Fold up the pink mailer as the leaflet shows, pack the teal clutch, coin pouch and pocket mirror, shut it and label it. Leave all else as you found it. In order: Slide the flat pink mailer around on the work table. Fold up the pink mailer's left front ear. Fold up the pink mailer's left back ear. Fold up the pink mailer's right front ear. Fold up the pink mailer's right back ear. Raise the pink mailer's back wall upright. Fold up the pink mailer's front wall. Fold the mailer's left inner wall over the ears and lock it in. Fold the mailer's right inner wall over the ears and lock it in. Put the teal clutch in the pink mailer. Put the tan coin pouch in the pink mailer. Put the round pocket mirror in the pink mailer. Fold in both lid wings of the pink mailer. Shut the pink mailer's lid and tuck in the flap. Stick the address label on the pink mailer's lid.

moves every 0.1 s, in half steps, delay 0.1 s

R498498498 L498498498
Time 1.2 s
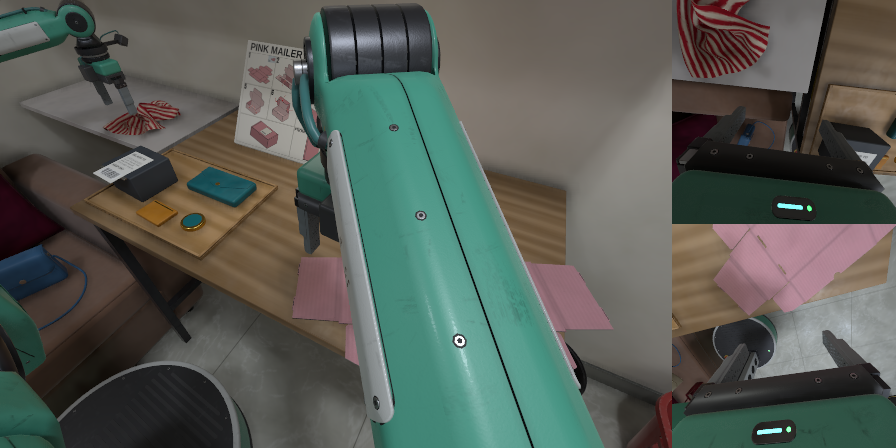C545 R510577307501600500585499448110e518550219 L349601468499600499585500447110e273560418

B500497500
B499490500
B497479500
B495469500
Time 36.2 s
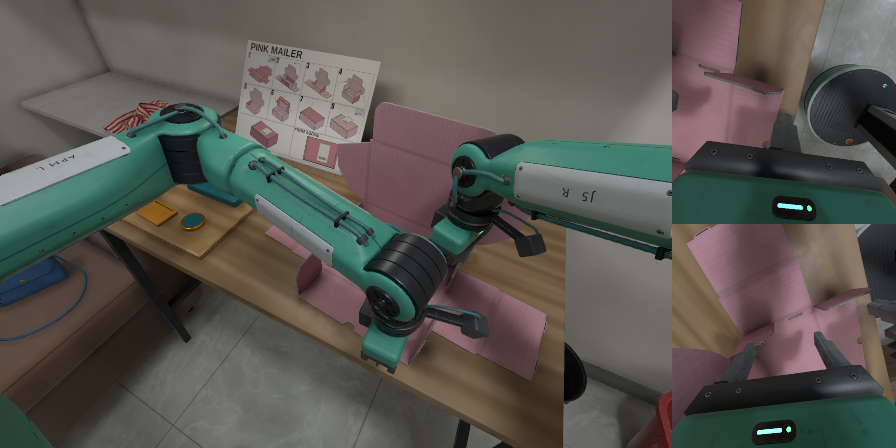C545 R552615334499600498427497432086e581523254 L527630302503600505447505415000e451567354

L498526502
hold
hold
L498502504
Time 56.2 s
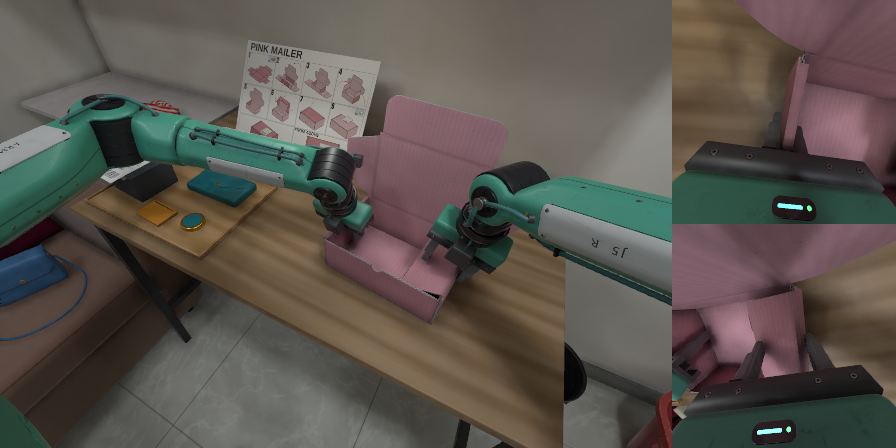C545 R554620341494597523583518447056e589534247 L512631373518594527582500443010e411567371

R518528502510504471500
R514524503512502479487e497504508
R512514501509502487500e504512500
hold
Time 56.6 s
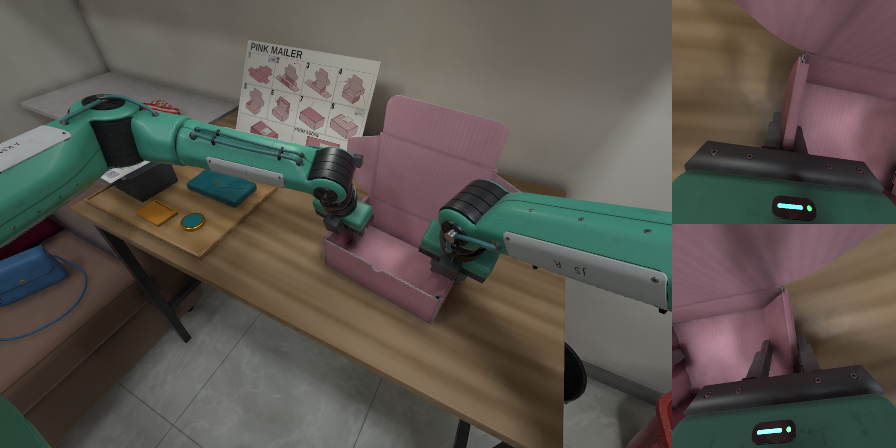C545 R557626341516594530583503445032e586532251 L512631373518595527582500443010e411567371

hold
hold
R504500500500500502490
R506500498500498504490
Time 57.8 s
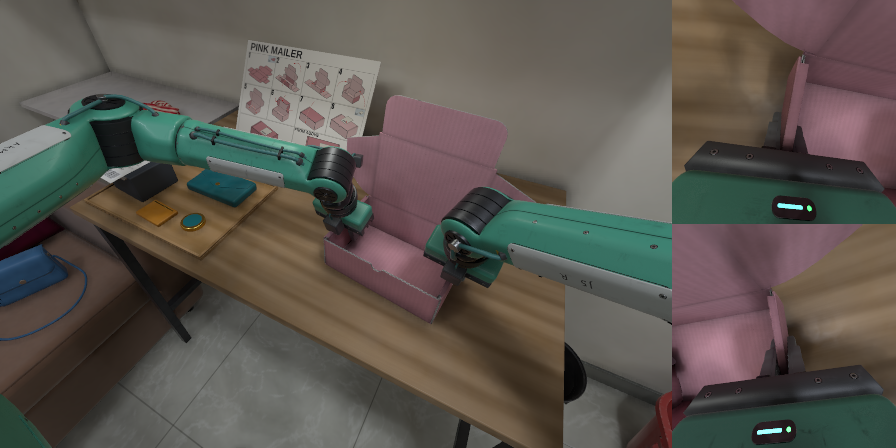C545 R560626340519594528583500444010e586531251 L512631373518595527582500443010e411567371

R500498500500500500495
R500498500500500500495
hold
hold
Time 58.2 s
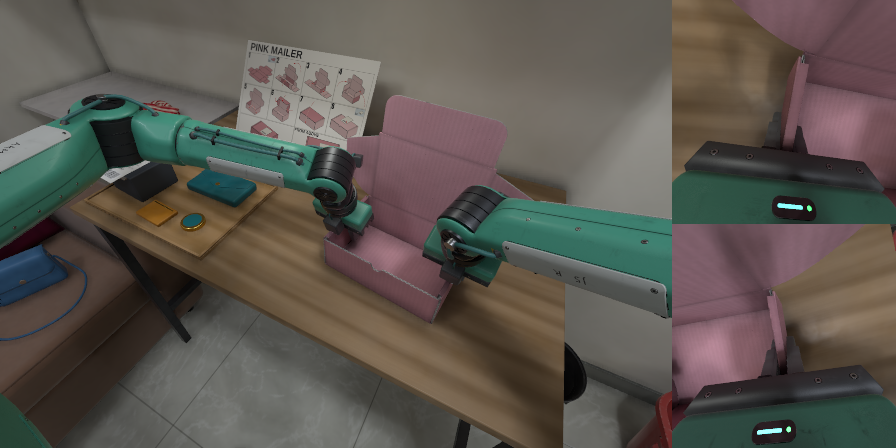C545 R560626340520594528583499444009e586531251 L512631373518595527582500443009e411567371

hold
hold
hold
R500510502502500502507
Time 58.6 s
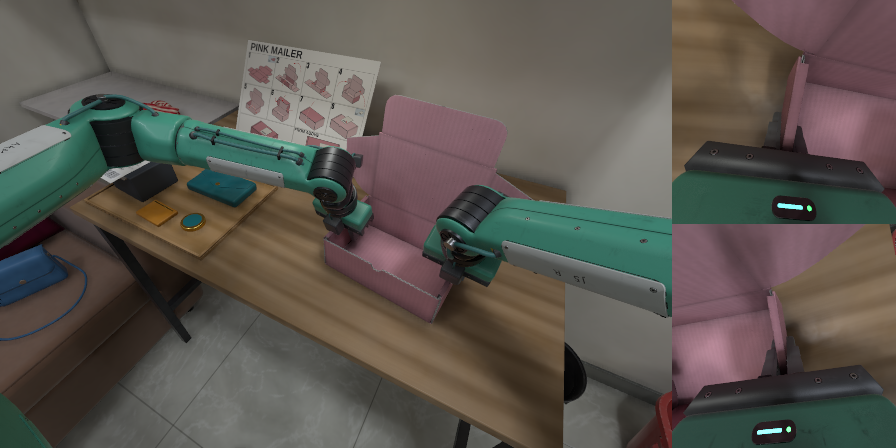C545 R560626340520594528583499444009e586531251 L512631373518595527582500443009e411567371

R500520502e508526499
R500526502e510532499
R500534500e508536503
R498538500e505534508
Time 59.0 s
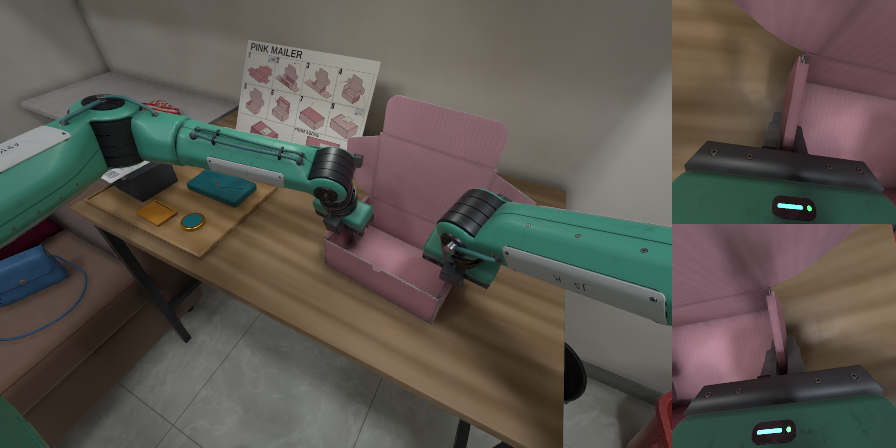C545 R560628340520594529583500444010e588535250 L512631373518595527582500443010e411567371

R498544500
R498544500
R498544500
R498542502
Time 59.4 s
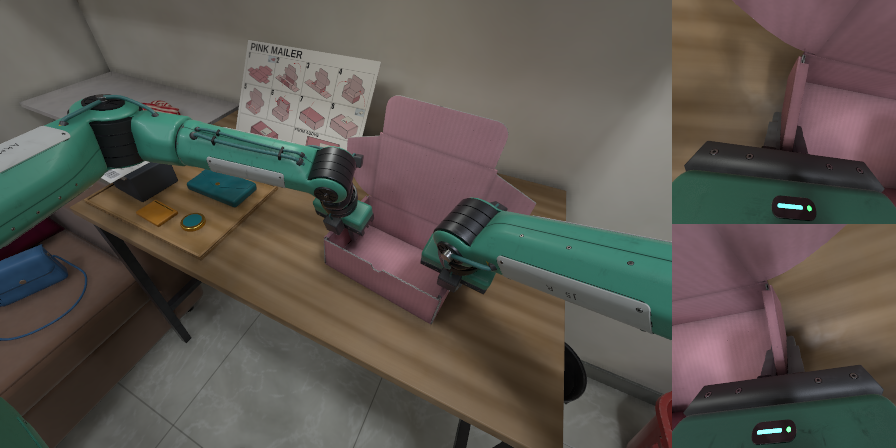C545 R560631340520594528582499443009e588538251 L512631373518595527582500443010e412567371

R500538502500500502507
R500536502502500500500
hold
hold
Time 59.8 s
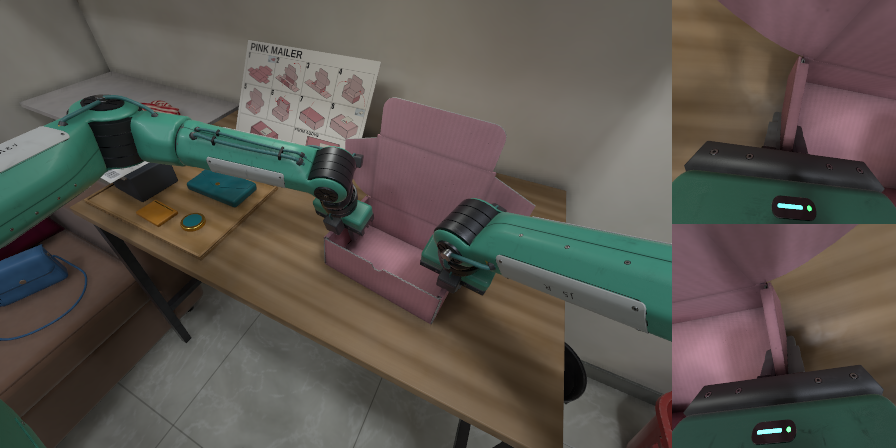C545 R560632340519594527582499443010e588539251 L512631373518595527582500443010e412567371

hold
R500534504504500500522 L502532500504500496522
hold
hold
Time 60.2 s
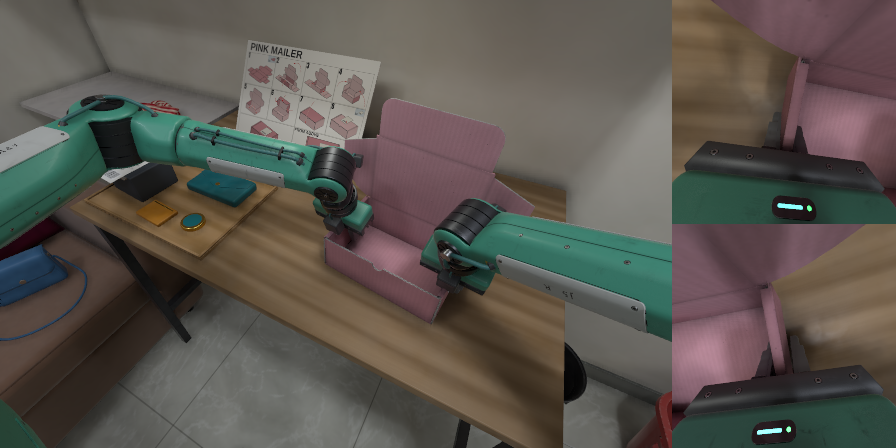C545 R559632340518595527582500443030e588539251 L512631373518595527582500443015e412567371

hold
R504510502 L500502502e502494500
R504464502 L500448502e498466502
R504418502503500494500 L494392504506502498506e490442505
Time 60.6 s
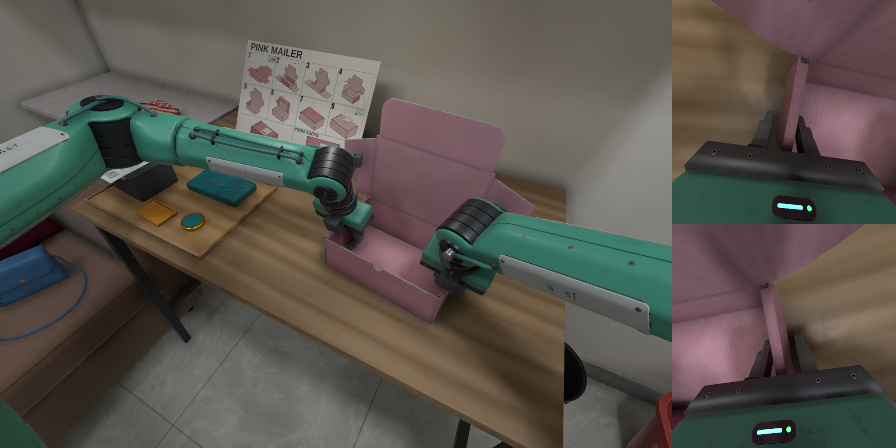C545 R559632340517595527583501444032e588539251 L512631372519595525582499443032e411566371

R498386496e497468488 L482360500504506500500e480430504
R503386486502492498510e501450462 L454380504502518504527e456442506
R522404476502478500500 L421426519501536508500e420464505
R539428467504464498519 L394468531499548512533e394490505
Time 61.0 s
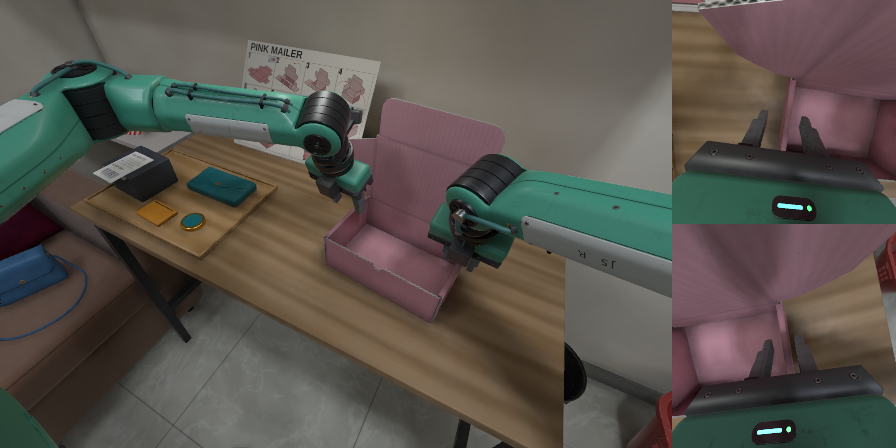C545 R561609339518594529585500447042e589527240 L506605374520595526576502435064e400552372

R548454456504454498500 L384488534497552514500e388498499
R554470449504450500515 L381500536495556516524
R558480445502448500500 L375504545495560516500
R545480458504460498500 L376502559497560516500
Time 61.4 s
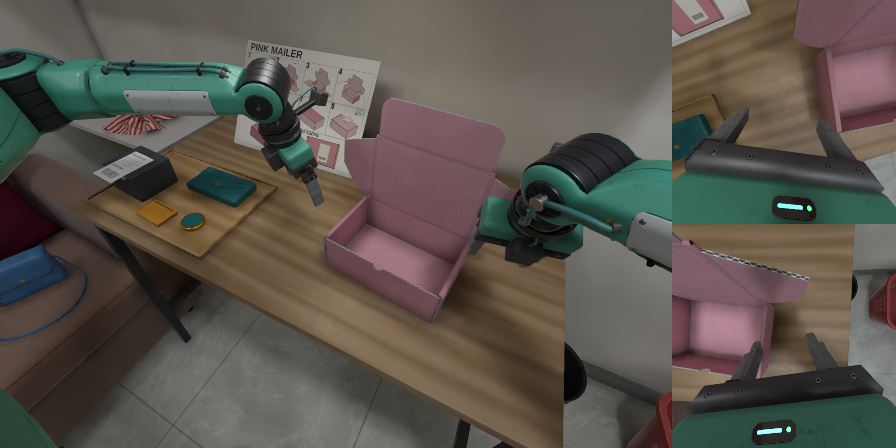C545 R572600329507593536598500479071e596530219 L481603382518597516544506410108e375552370

R518490480502480498500 L379504568497560516500e420504481
L382502574497562516500e432498480
L382502576497562516500
R500502498 L384502574497562516500
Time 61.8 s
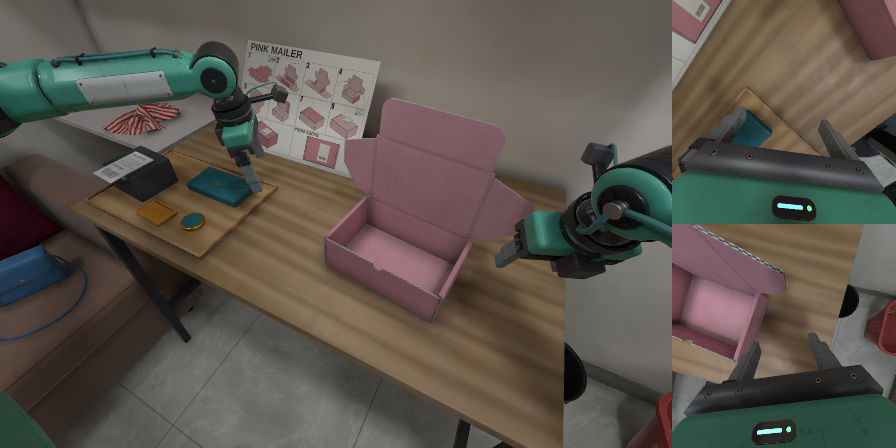C545 R576598326503593537600500493071e597532215 L455603397512599506499506400108e358553365

L384502574497562516500
L399526565499554516500
L428566548499538512500e488516495
L458572528501524508500
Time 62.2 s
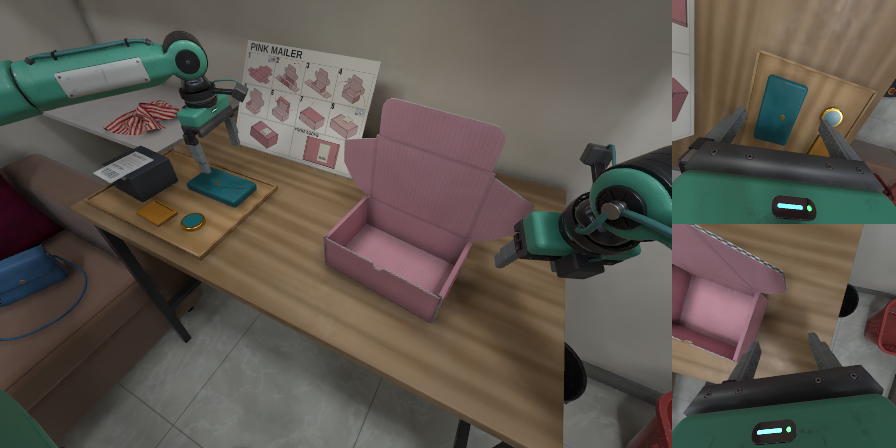C545 R576598325503593537600500492071e597532215 L433607411502600500458501409108e352556363

L483540511
hold
hold
L500498496500500500500
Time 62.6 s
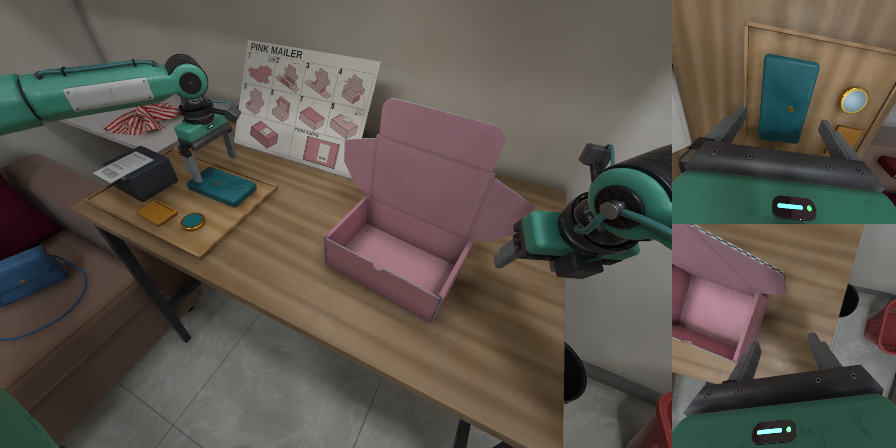C545 R576598326503593537600500492071e597532215 L429615414500600500452500412108e351557362

hold
hold
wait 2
R498498496
hold
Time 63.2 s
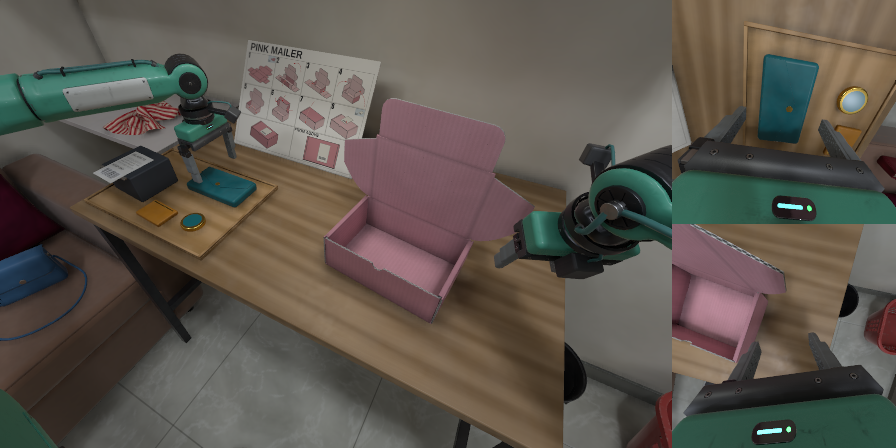C545 R576598326503593537600500492071e597532215 L429615414500600500452500412108e351557362

hold
hold
L500524498
L498550498
L496560498500498500500
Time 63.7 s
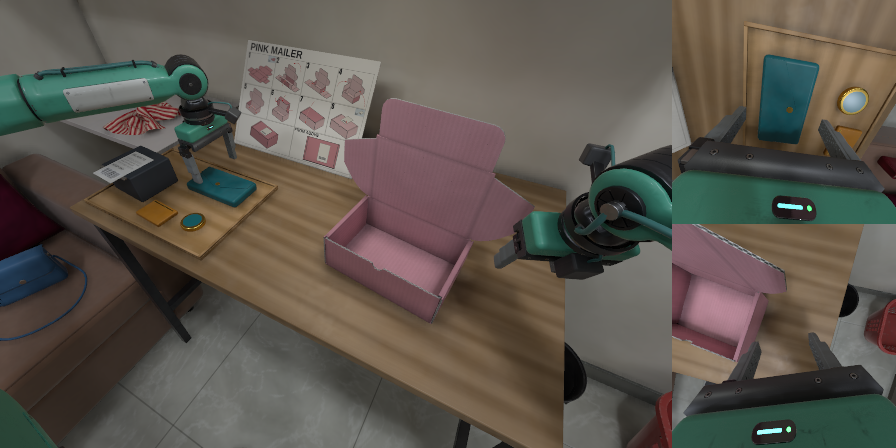C545 R576598325503593537600500492071e597532215 L429617414500600500452500412108e351558362

L498552498
L500538498
L500524498
L500512498
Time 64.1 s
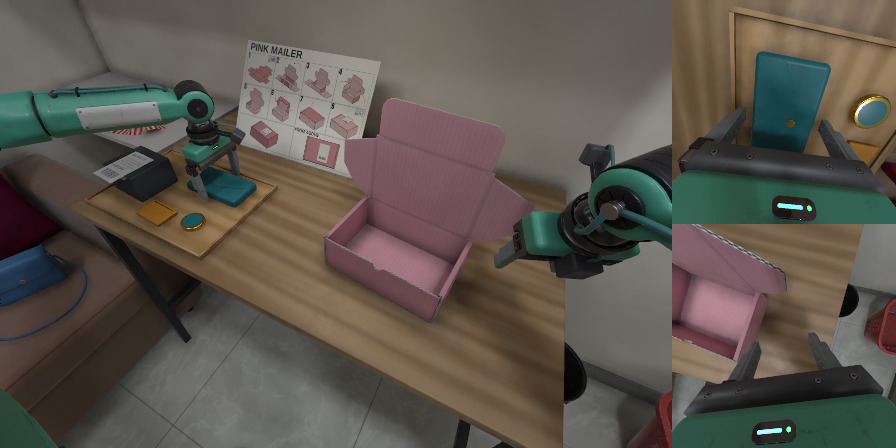C545 R576598325503593537600500492071e597532215 L429629414500600500453500412108e351562363

hold
hold
L500496498500500500495
hold
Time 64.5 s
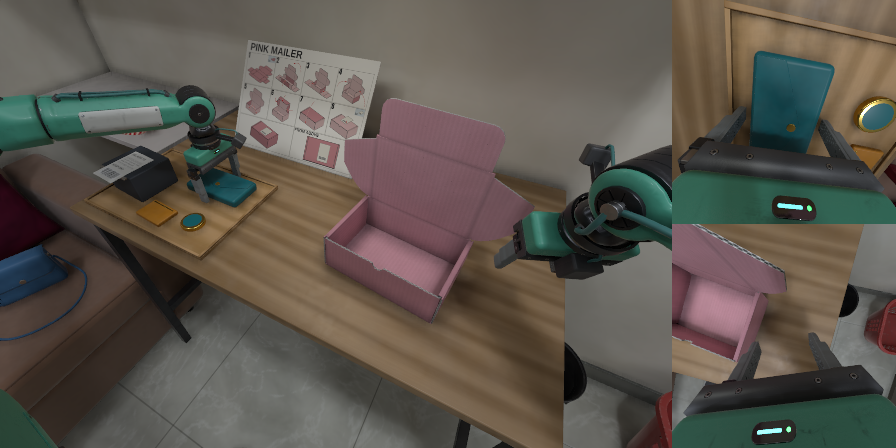C545 R576598325503593537600500492071e597532215 L429630414500600500453500412108e351563363

L500498498500500500495
hold
L500498498500500500495
hold
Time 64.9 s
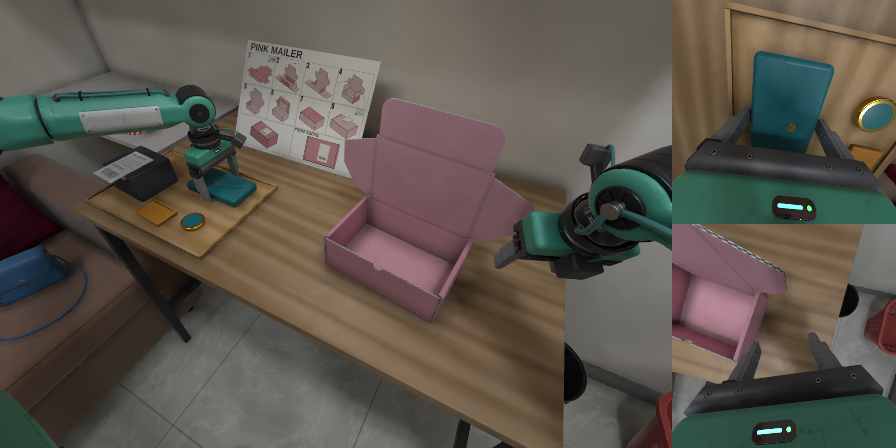C545 R576598325503593537600500492071e597532215 L429630414500600500453500412098e351563363

L500498500500500500495
hold
L498498498500500500495
hold
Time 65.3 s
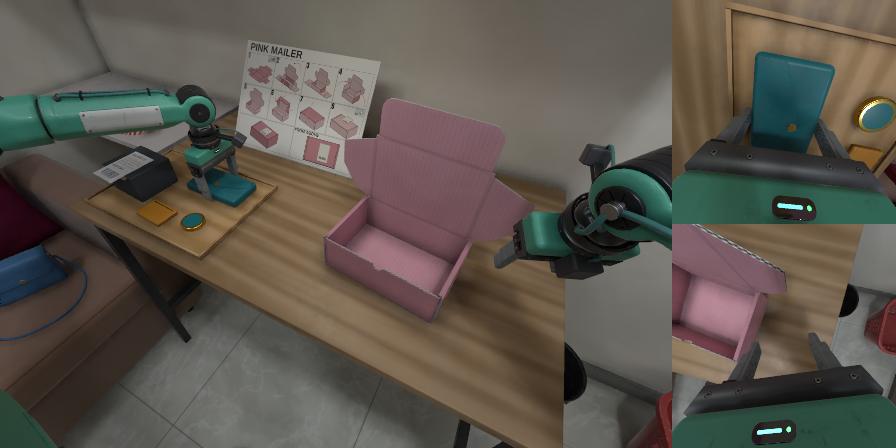C545 R576598325503593537600500492071e597532215 L428630414500600499453500412090e352563363

R500498498 L500498498502500500495
L500498498
hold
L500498498500500500500
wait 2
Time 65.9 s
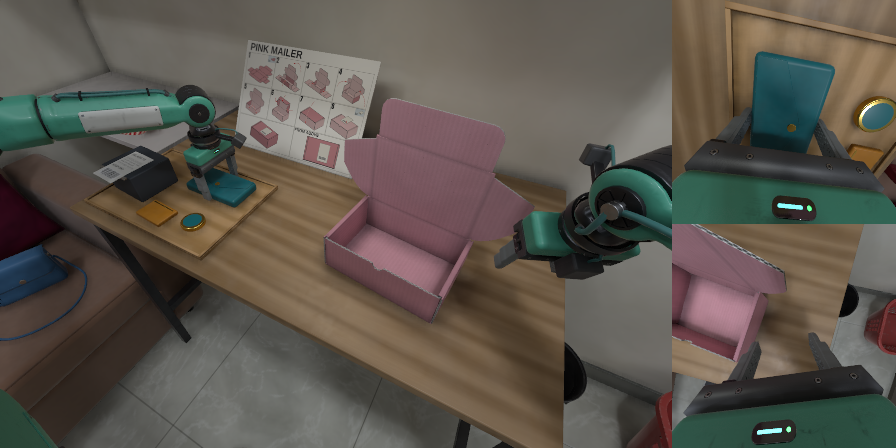C545 R576598325503593537600500492071e597532215 L429630414500600500453500412090e351563363

hold
L500442498e500476502
L504388496e500460500
L523368482e512456505
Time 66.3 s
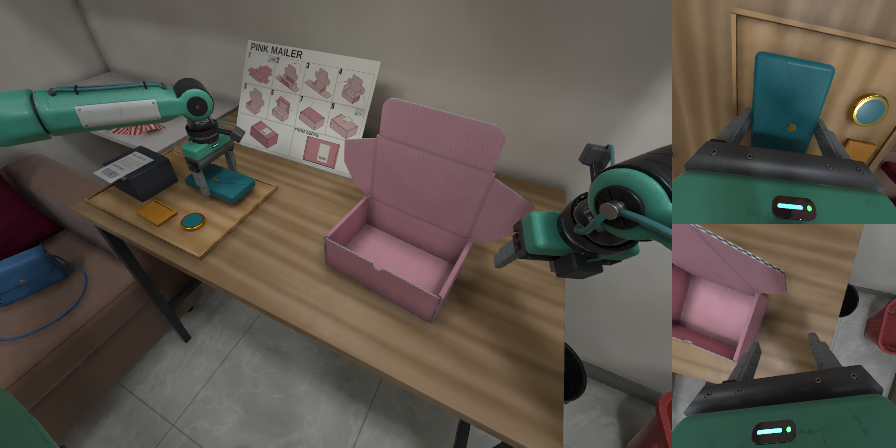C545 R576598326503593537600500492071e597532215 L429623414500600500453500412090e351561363

L545390464500502500500
L574430446500504500500
L596470430
L608492423500504500500e572490526
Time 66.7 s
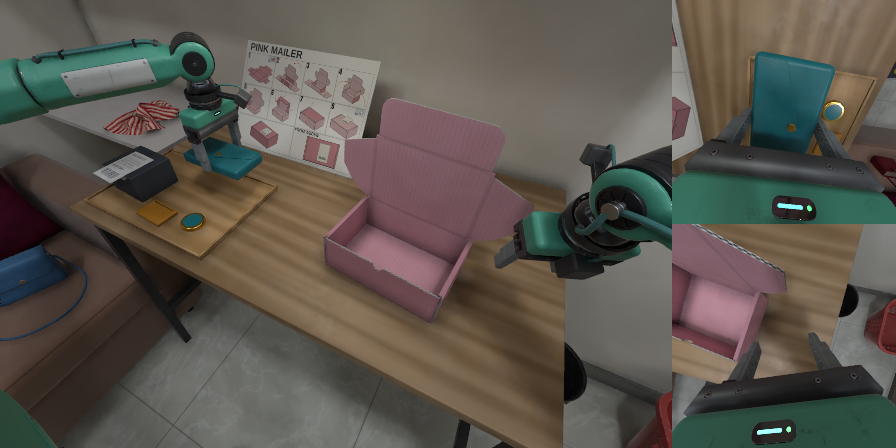C545 R576598325503593537600500492071e597532215 L441603405500600500451500413090e355554364

L610496421e580490525
L610496421500504500500e584496523
L608498421498504500500e592496520
L610498425498504498500e598492516
